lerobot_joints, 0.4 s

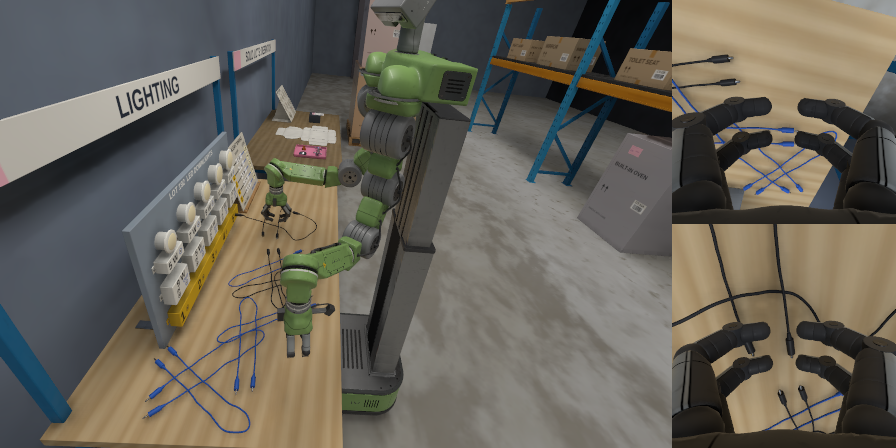R joints 2 -21 49 65 141 114 -39, 435 -218 847, 0 -4 -100, -100 2 0, 22, tips 19 -19 130, 18 19 131, -18 19 130, -18 -19 131. L joints 57 -13 31 92 57 -144 -80, 272 489 918, 0 -1 -100, -17 98 -1, 22, tips 18 19 130, 18 -19 131, -18 -19 131, -18 19 131. Torso joints 823. Base. Camera 239 1014 1636, -5 -84 -54, -100 0 10
{"right_j1.pos": 2.0, "right_j2.pos": -21.4, "right_j3.pos": 49.1, "right_j4.pos": 65.1, "right_j5.pos": 140.5, "right_j6.pos": 113.6, "right_j7.pos": -38.6, "right_grip.pos": 18, "right_thumb_x.pos": 18.7, "right_thumb_y.pos": -19.1, "right_thumb_z.pos": 130.3, "right_index_x.pos": 18.4, "right_index_y.pos": 19.0, "right_index_z.pos": 130.5, "right_middle_x.pos": -18.4, "right_middle_y.pos": 19.0, "right_middle_z.pos": 130.3, "right_ring_x.pos": -18.4, "right_ring_y.pos": -19.4, "right_ring_z.pos": 130.5, "left_j1.pos": 56.8, "left_j2.pos": -12.8, "left_j3.pos": 31.4, "left_j4.pos": 91.9, "left_j5.pos": 56.9, "left_j6.pos": -143.6, "left_j7.pos": -79.9, "left_grip.pos": 17, "left_thumb_x.pos": 18.4, "left_thumb_y.pos": 19.1, "left_thumb_z.pos": 130.2, "left_index_x.pos": 18.4, "left_index_y.pos": -18.9, "left_index_z.pos": 130.5, "left_middle_x.pos": -18.4, "left_middle_y.pos": -18.9, "left_middle_z.pos": 130.5, "left_ring_x.pos": -18.4, "left_ring_y.pos": 18.9, "left_ring_z.pos": 130.5, "t1.pos": 823.0, "forward.pos": 0.0, "left.pos": 0.0, "turn_left.pos": 0.0}

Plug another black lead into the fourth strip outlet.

{"right_j1.pos": 1.9, "right_j2.pos": -7.6, "right_j3.pos": 39.0, "right_j4.pos": 53.2, "right_j5.pos": 148.5, "right_j6.pos": 101.9, "right_j7.pos": -45.9, "right_grip.pos": 17, "right_thumb_x.pos": 18.7, "right_thumb_y.pos": -19.1, "right_thumb_z.pos": 130.3, "right_index_x.pos": 18.4, "right_index_y.pos": 18.6, "right_index_z.pos": 130.6, "right_middle_x.pos": -18.4, "right_middle_y.pos": 18.9, "right_middle_z.pos": 130.4, "right_ring_x.pos": -18.4, "right_ring_y.pos": -19.7, "right_ring_z.pos": 130.7, "left_j1.pos": 56.8, "left_j2.pos": -12.7, "left_j3.pos": 31.3, "left_j4.pos": 91.9, "left_j5.pos": 56.9, "left_j6.pos": -143.6, "left_j7.pos": -79.9, "left_grip.pos": 18, "left_thumb_x.pos": 18.4, "left_thumb_y.pos": 19.0, "left_thumb_z.pos": 130.3, "left_index_x.pos": 18.4, "left_index_y.pos": -19.5, "left_index_z.pos": 130.6, "left_middle_x.pos": -18.4, "left_middle_y.pos": -19.5, "left_middle_z.pos": 130.6, "left_ring_x.pos": -18.4, "left_ring_y.pos": 19.5, "left_ring_z.pos": 130.6, "t1.pos": 823.0, "forward.pos": 0.0, "left.pos": 0.0, "turn_left.pos": 0.0}
